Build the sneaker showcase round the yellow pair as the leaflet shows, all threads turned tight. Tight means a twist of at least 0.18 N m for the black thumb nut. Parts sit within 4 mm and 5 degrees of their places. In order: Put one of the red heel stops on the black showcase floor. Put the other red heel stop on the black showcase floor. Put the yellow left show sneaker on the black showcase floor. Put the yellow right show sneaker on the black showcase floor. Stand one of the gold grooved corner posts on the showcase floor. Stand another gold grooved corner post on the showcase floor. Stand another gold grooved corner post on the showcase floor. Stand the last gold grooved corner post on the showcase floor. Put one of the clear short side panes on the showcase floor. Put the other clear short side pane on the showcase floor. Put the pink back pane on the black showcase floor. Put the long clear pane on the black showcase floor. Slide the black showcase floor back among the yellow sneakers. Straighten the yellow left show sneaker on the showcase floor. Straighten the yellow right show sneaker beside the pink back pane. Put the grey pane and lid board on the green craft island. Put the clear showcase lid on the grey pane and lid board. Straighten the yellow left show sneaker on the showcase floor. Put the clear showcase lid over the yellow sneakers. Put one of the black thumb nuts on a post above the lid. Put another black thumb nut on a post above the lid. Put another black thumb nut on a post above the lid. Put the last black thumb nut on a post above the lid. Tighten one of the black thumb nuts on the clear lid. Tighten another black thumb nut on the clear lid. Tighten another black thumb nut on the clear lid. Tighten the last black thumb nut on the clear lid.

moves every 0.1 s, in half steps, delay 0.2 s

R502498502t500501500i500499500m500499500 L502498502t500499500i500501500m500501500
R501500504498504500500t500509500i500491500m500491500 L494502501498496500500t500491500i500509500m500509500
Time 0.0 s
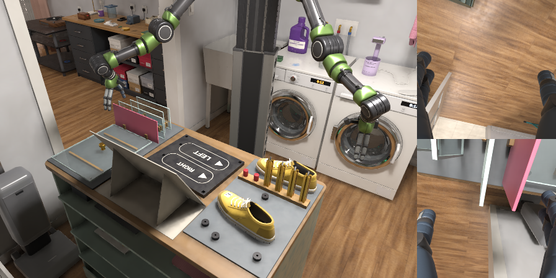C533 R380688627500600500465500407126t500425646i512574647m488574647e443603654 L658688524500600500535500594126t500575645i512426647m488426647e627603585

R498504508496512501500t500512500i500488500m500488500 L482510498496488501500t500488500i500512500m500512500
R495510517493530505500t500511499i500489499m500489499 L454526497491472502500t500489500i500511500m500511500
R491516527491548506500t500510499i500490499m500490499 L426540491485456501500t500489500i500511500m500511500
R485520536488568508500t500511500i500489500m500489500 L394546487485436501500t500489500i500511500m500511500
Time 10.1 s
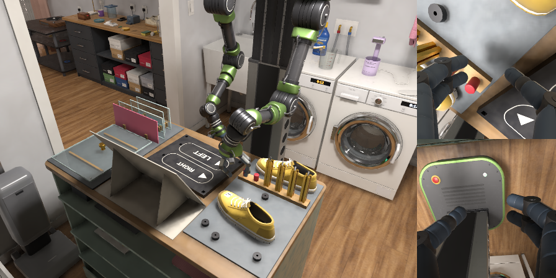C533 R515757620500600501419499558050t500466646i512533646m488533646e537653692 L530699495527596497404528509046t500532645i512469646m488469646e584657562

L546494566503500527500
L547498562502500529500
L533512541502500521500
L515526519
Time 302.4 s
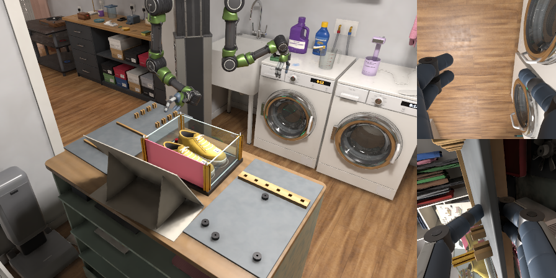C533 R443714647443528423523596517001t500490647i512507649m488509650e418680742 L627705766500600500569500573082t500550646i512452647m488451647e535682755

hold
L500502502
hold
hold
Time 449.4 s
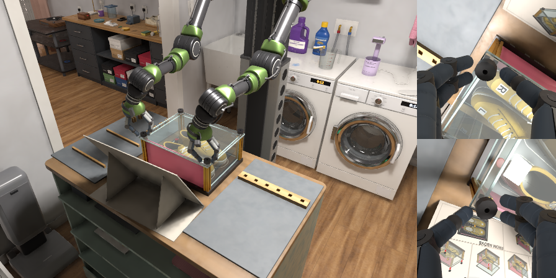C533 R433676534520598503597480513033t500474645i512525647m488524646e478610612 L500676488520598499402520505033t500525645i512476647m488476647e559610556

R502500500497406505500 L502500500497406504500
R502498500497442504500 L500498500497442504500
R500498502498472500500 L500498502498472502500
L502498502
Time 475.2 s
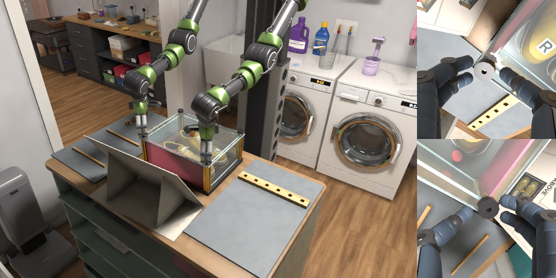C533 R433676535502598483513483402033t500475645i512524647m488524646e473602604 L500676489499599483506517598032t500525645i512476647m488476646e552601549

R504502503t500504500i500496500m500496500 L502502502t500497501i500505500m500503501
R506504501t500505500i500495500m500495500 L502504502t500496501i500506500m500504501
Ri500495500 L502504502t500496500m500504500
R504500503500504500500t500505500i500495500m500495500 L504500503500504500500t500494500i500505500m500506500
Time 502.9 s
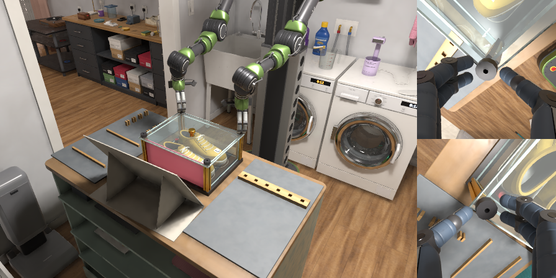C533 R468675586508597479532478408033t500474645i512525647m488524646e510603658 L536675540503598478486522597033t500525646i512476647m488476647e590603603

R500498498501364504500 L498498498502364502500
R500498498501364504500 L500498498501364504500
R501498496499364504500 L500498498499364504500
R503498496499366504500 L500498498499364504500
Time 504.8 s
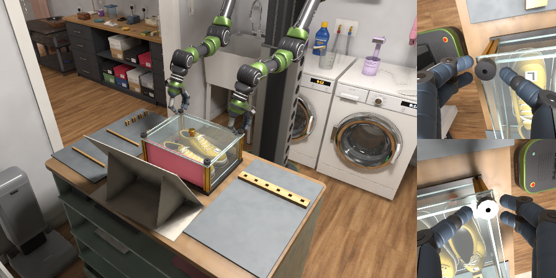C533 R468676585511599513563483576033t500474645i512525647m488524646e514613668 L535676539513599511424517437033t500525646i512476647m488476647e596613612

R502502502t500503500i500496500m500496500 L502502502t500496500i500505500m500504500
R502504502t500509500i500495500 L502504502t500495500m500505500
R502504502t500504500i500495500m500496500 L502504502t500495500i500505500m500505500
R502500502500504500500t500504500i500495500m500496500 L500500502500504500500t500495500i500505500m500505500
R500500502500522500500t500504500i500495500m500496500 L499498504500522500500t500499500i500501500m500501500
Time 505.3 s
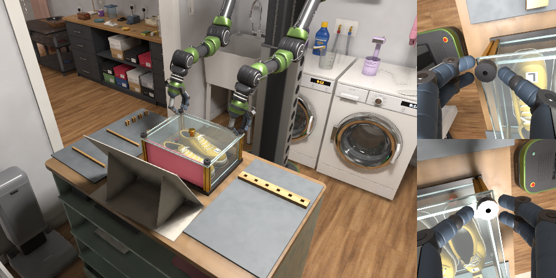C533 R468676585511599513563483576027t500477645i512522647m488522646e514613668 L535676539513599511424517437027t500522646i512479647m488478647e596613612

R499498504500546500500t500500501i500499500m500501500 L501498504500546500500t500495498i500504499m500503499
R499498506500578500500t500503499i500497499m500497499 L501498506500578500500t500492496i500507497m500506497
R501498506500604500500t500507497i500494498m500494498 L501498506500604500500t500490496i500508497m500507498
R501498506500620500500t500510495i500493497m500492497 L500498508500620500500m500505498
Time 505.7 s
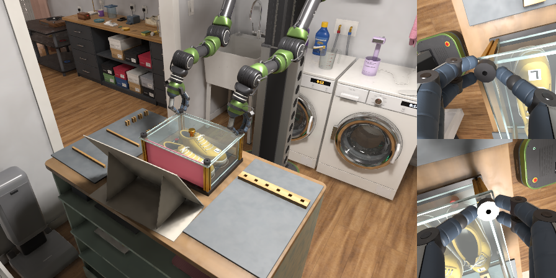C533 R468676585512599512569483571021t500481645i512518647m488519647e514613667 L535677539514598510419517443022t500520646i512481647m488481647e596613611

R501498506500624500500t500509497 L500498508500626502500t500491497i500508497m500506498
R501496506500626500500t500510497i500492498m500492498 L502498509502628502500
R503496507500626502500 L502496509502628502500
R505496507502628502500m500493498 L505496507502626500500
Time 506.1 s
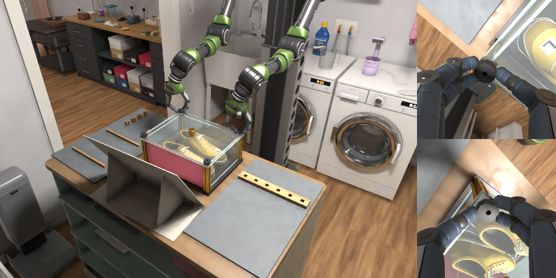C533 R468677586517598503597482517018t500482644i512517646m488518646e514611664 L535677540518598499402518502019t500518644i512483646m488483646e596610608

R505496507502628500500 L505496507500626500500
R505496507500628500500 L505496505500626500500
R507496507500626500500 L507496505500628500500
R507496505500626500500 L507496505502628500500
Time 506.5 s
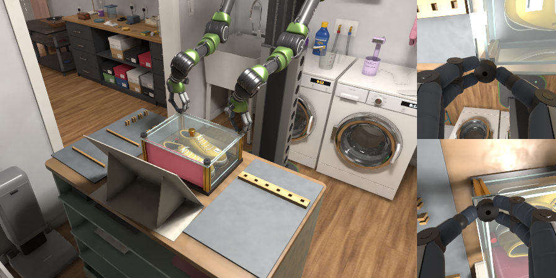C533 R468677586513599489575483436018t500482645i512516646m488517646e512605659 L535677540511598486439518577019t500518644i512483646m488483646e592605603

R507496505500626498500 L507496504502628498500
R507496504500626498500 L507496504500626498500
R507496504500626498500 L508496502500626500500
R508496502500628500500 L510496502500626500500
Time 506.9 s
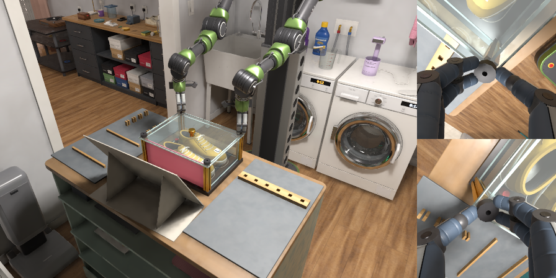C533 R468677586501598482509482402018t500482645i512516647m488517646e509599655 L536677540498598483511517598019t500518644i512483646m488483646e588598600

R508496502500628500500 L508496502500628500500
R508496502500628500500 L508496500500628498500
R506496499500626498500 L506496499500628498500
R506496499500626498500 L506496499500626500500
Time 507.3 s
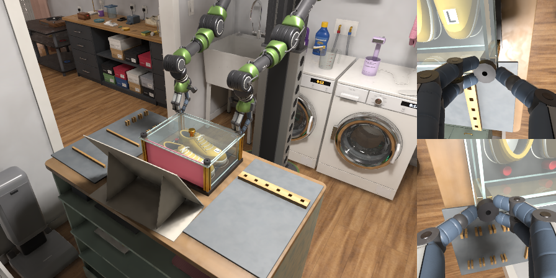C533 R469677586488598487437482424018t500482645i512516647m488517646e506597654 L536677540486598489577518562019t500518644i512483646m488483646e585596600

R504496499500626498500 L504496499500626500500
R504496499500628500500 L505496497498628500500
R502496498498628500500 L503496496498628500500
R502496498498626500500 L502496498498628500500
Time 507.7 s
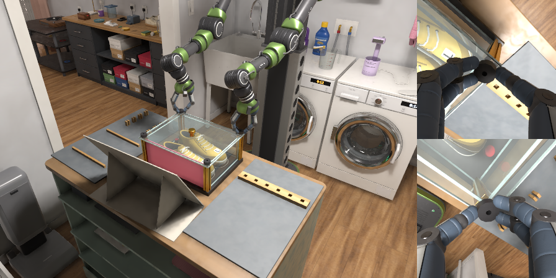C533 R469677586483598499402483490018t500482645i512517647m488518646e506601658 L536677540482598503598518490019t500518644i512483646m488483646e586601604

R500496498498626500500 L500496498500626500500
R500496500500626500500 L500496500500626500500
R500496500500628502500 L498496500500626500500
R500496500500626502500 L498496502498628502500
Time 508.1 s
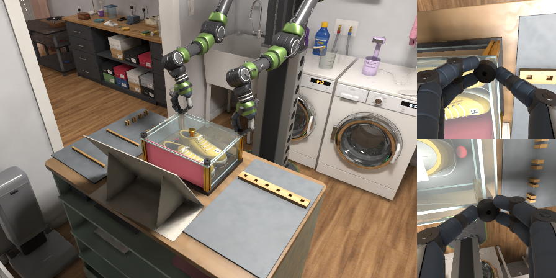C533 R469677585487599511424483562018t500482645i512517647m488518646e508608664 L536677539489598514562518423019t500518644i512483646m488483646e589607609

R500496502500624502500 L498496502498624502500
R500496502498608500500 L500496502498610502500
R500496502498588500500 L500496502500588502500
R500496502500556502500 L500496502500556502500
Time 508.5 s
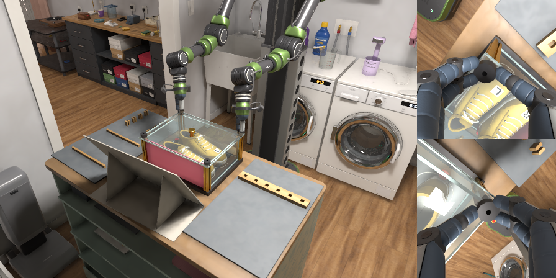C533 R468677585498598518490482598018t500482645i512517647m488518646e512612667 L536677539502598518490518402019t500518644i512483646m488483646e594612612

R502496500
hold
hold
R504496503500500500500
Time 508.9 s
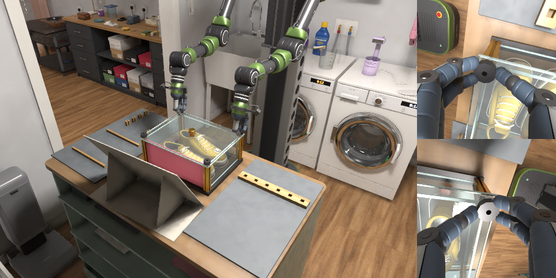C533 R468677585505599516529483594018t500483645i512517647m488518646e513613668 L535677539508599515452517414019t500518644i512483646m488483646e595613612

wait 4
L504494503
hold
hold
hold
R504492501502476500500t500504498i500496498m500496499 L504490501500478498500t500496499i500504499m500503499
R506490501502448498500t500501500i500499500m500499500 L506488501502450498500t500499500i500501500m500501500
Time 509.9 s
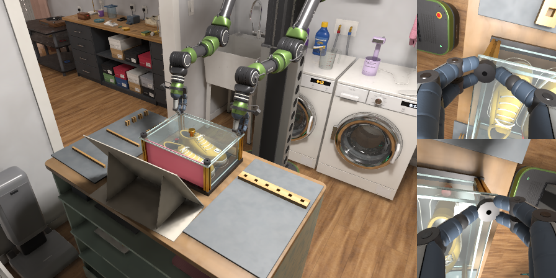C533 R468677585505599516530483594018t500483645i512517647m488518646e513613668 L535677539508599515452517414019t500518644i512483646m488483646e596613613

R508490502504412499500t500499500i500501500m500502500 L506488501504414499500t500501500i500498500m500498500
R509492504504388499500t500498500i500503500m500503500 L508492502504388499500t500502500i500497500m500497500
R509494504502372500500t500497500i500504500m500504500 L508494502502372500500t500503500i500496500m500496500
R507498505502366500500t500494500i500506500m500505500 L510498502502366500500
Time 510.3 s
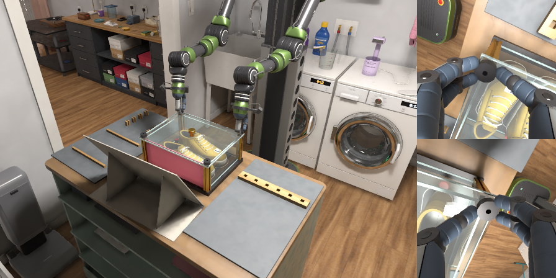C533 R468676585501598519504481598020t500481645i512518647m488519647e512612667 L536676539505598518476519405021t500520645i512482646m488482646e594612612

R505498505502364500500m500503500 L507498504502364500500t500503500i500497500m500497500
R505498505502364500500m500502500 L505498503502364500500i500497500m500498500
R505498505500364500500i500501499 L505498505502364500500t500502500m500498500
R505498507500364502500 L505498507500364500500
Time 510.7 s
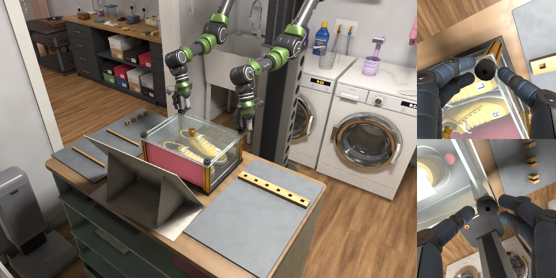C533 R469676585486598515433479571031t500476645i512524647m488523646e509609664 L537675539489598518551521417028t500523645i512478646m488478646e591608609

R504496509500364502500 L507496507500364500500t500501500
R504496511500364502500 L504496509500364500500
R500496508500364500500 L502496509500364500500
R498496508502366500500 L500498510502364500500
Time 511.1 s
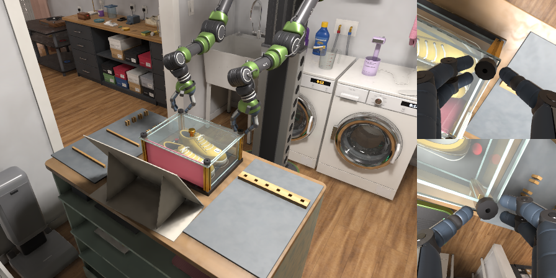C533 R469676586478597499403478497033t500475645i512525646m488524647e508605661 L537676540478598504596522483032t500525645i512476646m488476646e589604606

R498498508502366500500 L500498508500364500500
R499498506502364500500 L499498506500364500500
R499496506502364500500 L499498506500364500500
R497496504502364500500 L499496506502364500500
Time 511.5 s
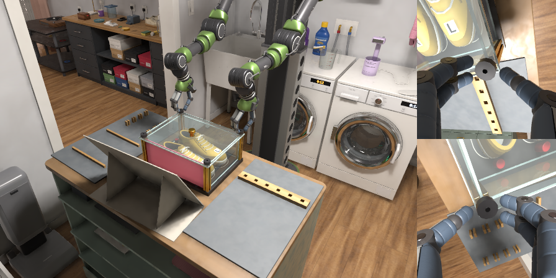C533 R469676586485597483437477426033t500474645i512525646m488524647e508603658 L536675540482597486577522560032t500525645i512476646m488476646e588602603

R497498504502364500500 L499496506502364500500
R496498501502364500500 L497496504502364500500
R496498501502364500500 L496498501502364500500
R498498502502364500500 L496498499502364502500
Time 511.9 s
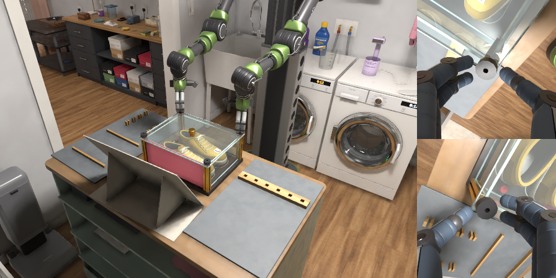C533 R468676586503597478512478403033t500474645i512525646m488524647e509603658 L536675541499597478507522597032t500525645i512476646m488476646e589602603

R498498500502364502500 L498500500502364502500
R500498498501364504500 L498498500501364504500
R502498498501364504500 L500498498501364504500
R502498498499364504500 L500498498499364504500
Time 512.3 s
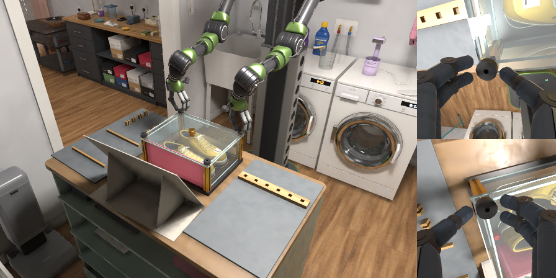C533 R468676586517598486574478436033t500474645i512525646m488524647e511606660 L535675540513598483440522577032t500525645i512476646m488476646e592605604

R502498498499366504500 L502498498499364504500
R500498498497368504500 L500498498499366504500
R502498498497384505500 L502500498499382504500
R502498498495406505500 L500498498497406504500
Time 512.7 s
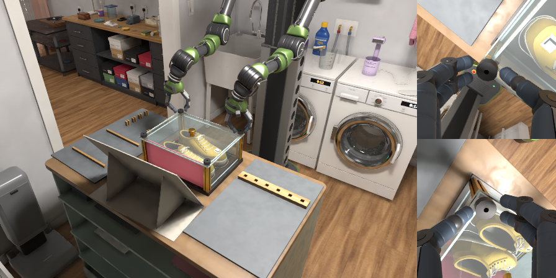C533 R468676585520598505595480523033t500474645i512525646m488524647e514610664 L535675539520598501402520496032t500525645i512476646m488476646e595610608

R502500500497442504500 L502498500497442504500
R500498502498472502500 L502498502498472502500
hold
hold
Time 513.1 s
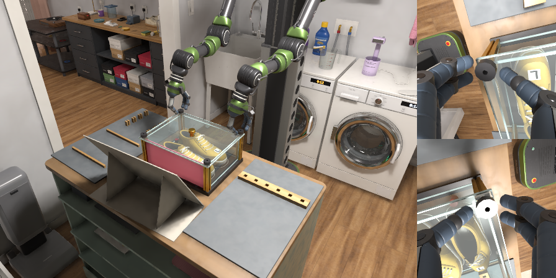C533 R468676585512598513568483571033t500474645i512525646m488524647e514613667 L535676539515598510420518443032t500525645i512476646m488476646e596613611

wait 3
L501500504
R502500502
hold
hold
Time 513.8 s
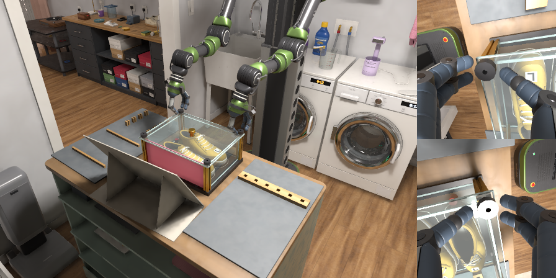C533 R468676585511599513563483576033t500474645i512525646m488524647e514613668 L535676539513599511424517437032t500525645i512476646m488476646e596613612

hold
R502502502t500504500i500497500m500496500 L502502502t500496500i500504500m500503500
R502504502i500496500m500495500 L502504502i500505500m500504500
Rt500505500i500496500m500495500 Lt500496500m500504500
R502502502500504500500t500505500i500496500m500495500 L502500502500504500500t500496500i500505500m500504500
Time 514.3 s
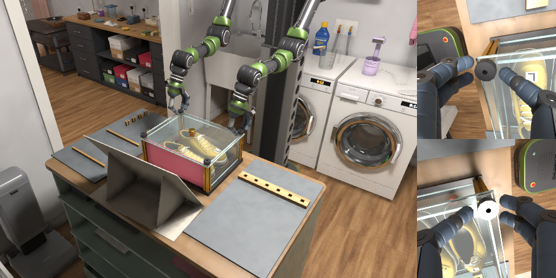C533 R468676585511599513563483576030t500476645i512523646m488522647e514613668 L535676539514598511424517437029t500523645i512478646m488477646e596613612

R501500504500522500500t500504500i500496500m500495500 L502498502500522500500t500496500i500505500m500504500
R501498504500546500500t500499500i500496500m500501500 L501498504500546500500t500501500i500501500m500504500
R499498506500578500500t500501499i500499500m500498499 L501498506500578500500t500497499i500502499m500501500
R499498506500604500500t500506498i500498499m500495498 L500498508500604500500t500492497i500505498m500503499
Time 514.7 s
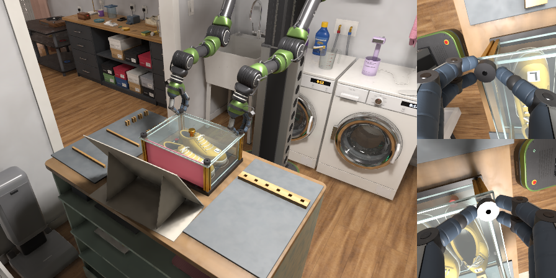C533 R468677585512599512568483571021t500481646i512519646m488519647e514613668 L535677539514598510420517443022t500520646i512481647m488481646e596613612

R499498506500620500500t500509497i500497499m500493498 L499498506500620500500t500488496i500508497m500505498
R501498506500624500500t500509498i500496499m500493498 L501498506502626502500t500490497m500506498
R502496509500626500500t500506498i500497499m500494498 L503498507502628502500i500508498m500507498
R503496507500626500500t500507498i500496499m500493498 L505496507502628502500t500491497
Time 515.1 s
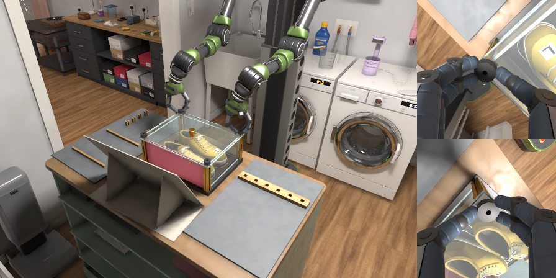C533 R468677586517598503597482517019t500482645i512518646m488518646e515612665 L535677540518598499402518501019t500518645i512482646m488483646e596611609

R503496507502628500500t500508497i500495498m500492498 L505498507500628500500
R505496507502628500500t500507498m500493498 L505498507500626500500
R505496507502626500500t500508497 L505498507500626500500
R505496505500626500500t500507498i500496499 L507496505502626500500
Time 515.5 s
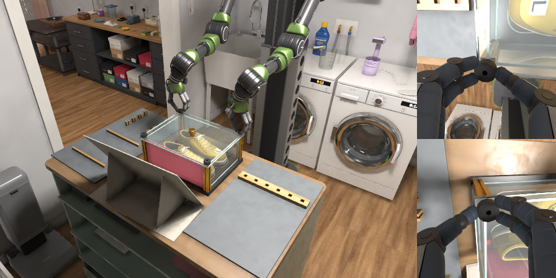C533 R468677586515598490581482444018t500482645i512518646m488518647e513607660 L535677540512598487432518571018t500518645i512483646m488483646e593606605

R507496505500626500500t500506498i500497499m500494498 L507496505502628500500
R507496504500628500500 L507496504502628500500
R507496504502626500500 L507496504500628500500
R507496504502626500500 L508496502500626498500
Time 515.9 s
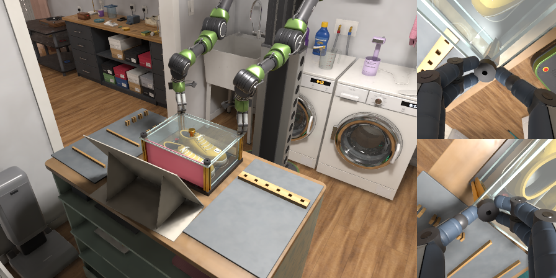C533 R468677587503598482518482403019t500482645i512518646m488518647e509601655 L536677541499598482501518598018t500518645i512483646m488483646e589600601

R507496504500626500500 L508496502500626498500
R508496502500628500500 L508496502500626498500
R506496501500628498500 L506496499500628500500
R506496499500628498500 L506496499500628500500
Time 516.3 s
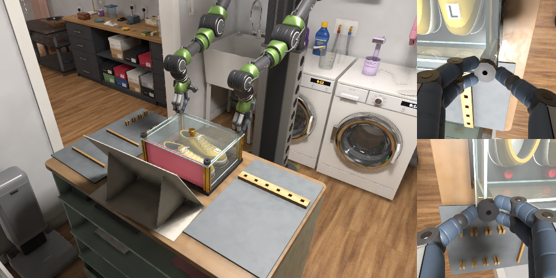C533 R469677586490598486445482418019t500482645i512518646m488518647e506597654 L536677540487598488570517569018t500518645i512483646m488483646e585596599

R504496499498626500500 L504498499500628500500
R504496499498626500500 L504496499500628500500
R504496499498626500500 L502496498498628500500
R502496498500628500500 L502496498498626500500
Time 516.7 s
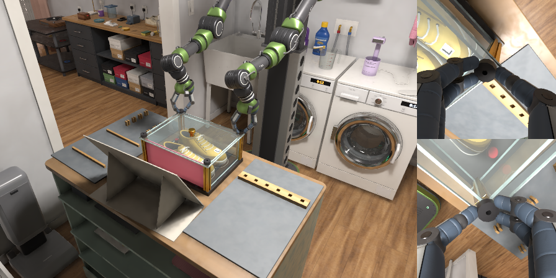C533 R469677586483598497403483481019t500482645i512518646m488518647e505599657 L536677540482598501598518499018t500518645i512483647m488483646e585600603

R502496498500628500500 L500496498498626500500
R500496500500626500500 L500496498498626500500
R500496500498626500500 L500498500498628500500
R500496500498626502500 L500496500498628500500
